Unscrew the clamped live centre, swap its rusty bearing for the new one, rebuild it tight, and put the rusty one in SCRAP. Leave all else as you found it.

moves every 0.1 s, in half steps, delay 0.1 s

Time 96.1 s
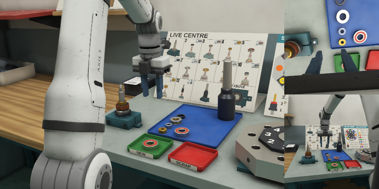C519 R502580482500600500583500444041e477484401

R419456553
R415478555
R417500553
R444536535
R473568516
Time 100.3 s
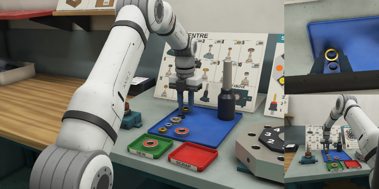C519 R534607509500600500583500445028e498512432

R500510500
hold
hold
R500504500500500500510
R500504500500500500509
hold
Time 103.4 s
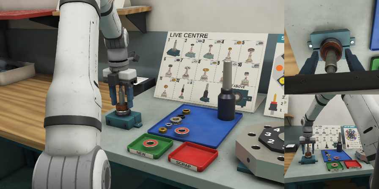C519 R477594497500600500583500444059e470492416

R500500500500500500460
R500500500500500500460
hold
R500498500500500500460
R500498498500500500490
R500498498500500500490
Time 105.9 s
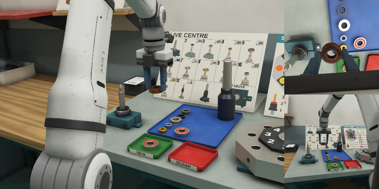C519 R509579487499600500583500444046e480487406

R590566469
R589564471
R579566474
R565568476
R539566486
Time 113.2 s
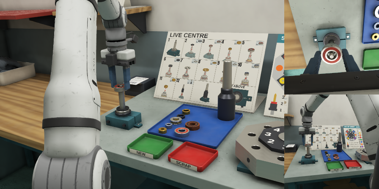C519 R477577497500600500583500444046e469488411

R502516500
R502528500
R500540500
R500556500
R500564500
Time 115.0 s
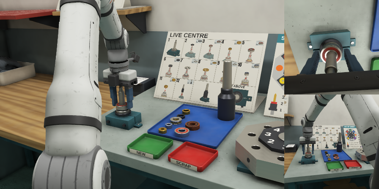C519 R478594497500600500583500444055e470492416

R500452502
R500426502
R502412502500500500485
R512412501
R528422506
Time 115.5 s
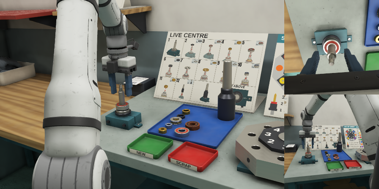C519 R478578498500600500583500445050e470488410

R563456512
R593494519
R607530522
R603548522
R597560521
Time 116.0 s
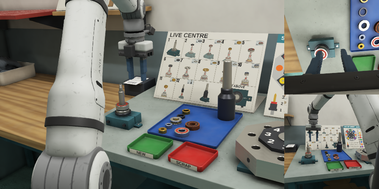C519 R498574502500600500583500445040e478492416

R593566519
R591570519
R591568517
R589566517
R585564517
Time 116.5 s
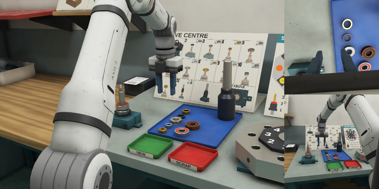C519 R522591507500600500583500444040e491504426

R567550514
R547534509
R522516503
hold
hold
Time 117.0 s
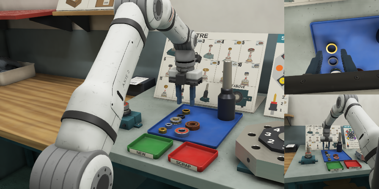C519 R535601509500600500583500445040e497510431

hold
R500500500
hold
R500510500
R500526502
R500536502
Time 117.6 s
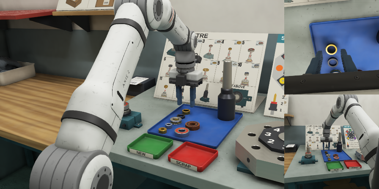C519 R535602509500600500583500444040e497511431

R500536502
R500524500
hold
hold
R500498498500500500460
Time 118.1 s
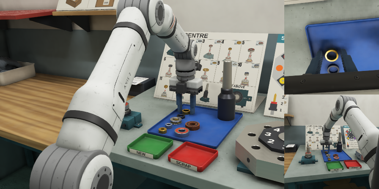C519 R535609510500600500583500444040e498513433

hold
R500500500
hold
hold
hold
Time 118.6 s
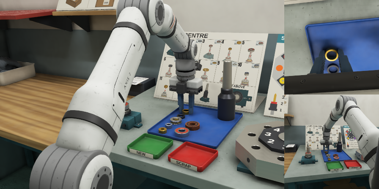C519 R535609510500600500583500444028e498513433

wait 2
R496476500
R490450499
R467426492
R441420487
R421418482
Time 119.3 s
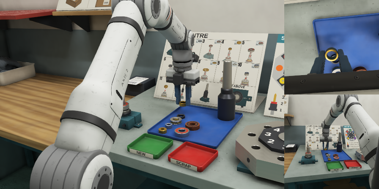C519 R530598509500600500583500445028e496509430

R413422481
R411424481
R409424481
R409424481
R407428481
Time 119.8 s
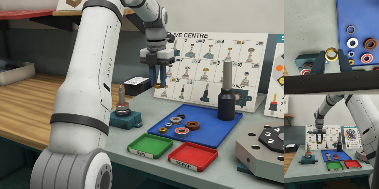C519 R505576503500600500583500444028e481494417

R401440480
R397456478
R401478478
R415500483
R447528489
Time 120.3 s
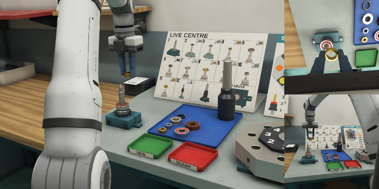C519 R482567498500600500583500445028e472488410

R478546495
R496552498
R498546500
R498526498
R500508500
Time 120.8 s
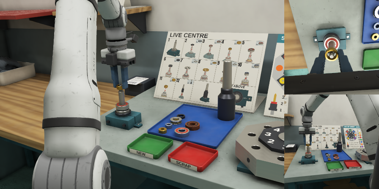C519 R477578498500600500583500444028e469488411

R502500500
hold
R500502500
R500506500
R500512500
R500522500
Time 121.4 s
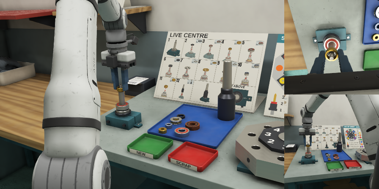C519 R478579498500600500583500444028e469488411

R500532498
R500544498
R500550500
R500542500
R500528500
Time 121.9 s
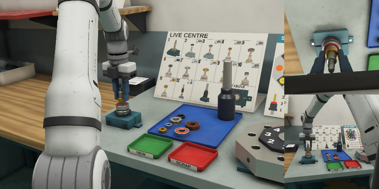C519 R478589498500600500583500444028e470490414

R500512498
hold
hold
R500504500500500500510
R500504500500500500509
hold
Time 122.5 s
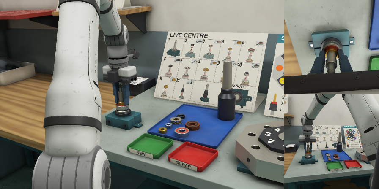C519 R478591498500600501583500444028e470491415

hold
R500494498
R500476500
R500454500
R500430500
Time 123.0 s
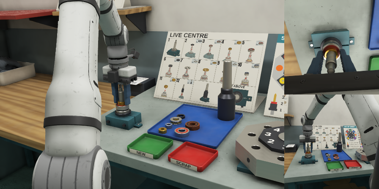C519 R478590498500600500583500444037e470491415

R502418498498500500521
R516420491
R535436480
R562468462
R581500449
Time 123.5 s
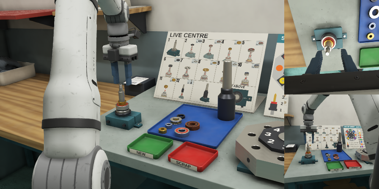C519 R481572496500600500583500445046e470487408

R587530445
R583548445
R577560450
R575564450
R575566452
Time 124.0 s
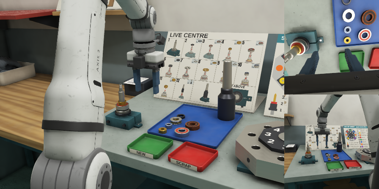C519 R502579482500600500583500445058e477484401

R575566452
R572564454
R568560456
R554548465
R537532476
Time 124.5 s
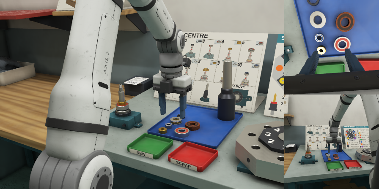C519 R522598469500600500583500445058e487487402

R517516489
hold
hold
R500498500
hold
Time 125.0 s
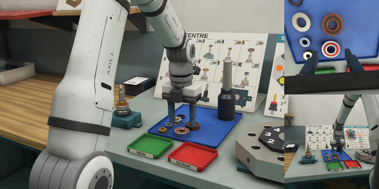C519 R525601467500600500583500445058e488487403

hold
R498518500
R498536502
R498542502
R500532500
R500518498
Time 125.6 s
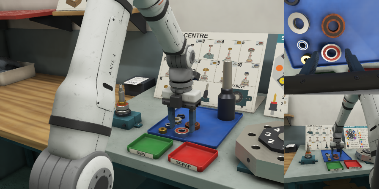C519 R525607468500600499583500444058e490489406

hold
hold
R500498500500500500460
R500500500500500500460
R500500500500500500460
R500500500500500500460
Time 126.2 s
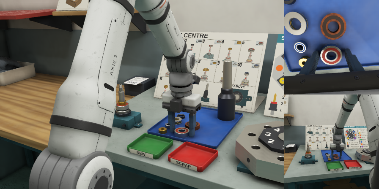C519 R525609468500600500583500444056e491490407

R500498500500500500460
R500498500500500500490
R500498500500500500490
R500500500502500500490
hold
R500498498500500500500
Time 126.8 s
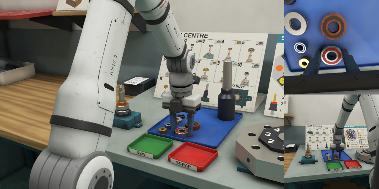C519 R525609468500600500583500444046e491490407

hold
hold
hold
R496476502
R490450507
R473428518
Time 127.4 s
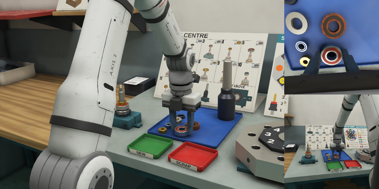C519 R525606468500600500583500445046e490489406

R452420531
R434418542
R428420546
R426424546
R425424548
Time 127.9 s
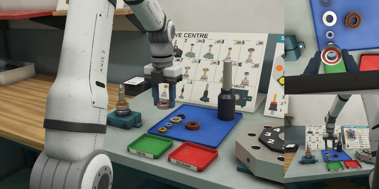C519 R511586477500600500583500445046e481485401

R423424548
R423428550
R417440553
R413456555
R415482553
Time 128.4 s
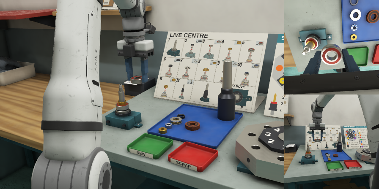C519 R488567491501600500583499444046e472485403

R428504546
R456530529
R481544511
R496550500
R500544500
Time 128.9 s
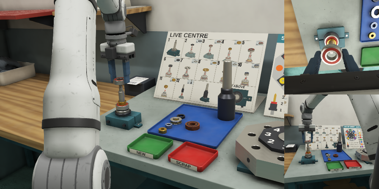C519 R477573498500600500583500444046e469487409

R500526498
hold
R500500498
R500500500
hold
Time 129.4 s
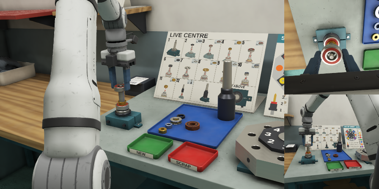C519 R477578497500600500583500445046e469488411

R500504500
R500510500
R500518500
R500522500
R500532498
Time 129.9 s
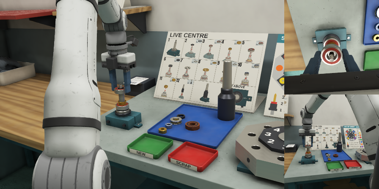C519 R477581498500600500583500445046e469489412

R500538500
R500534498
R500522500
R500510500
hold
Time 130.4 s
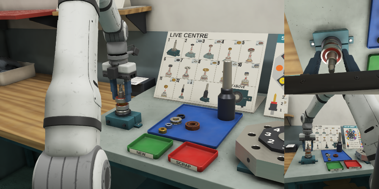C519 R477588498500600500583500445046e470490414

hold
R500502500500500500510
R500502500500500500509
hold
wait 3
R500486500
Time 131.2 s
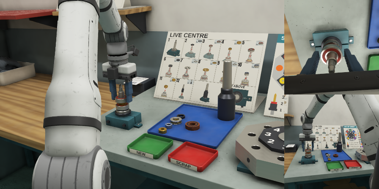C519 R477589498500600500583500445055e470490414

R500464500
R500438500
R500420500
R522424501500500500486
R558448503
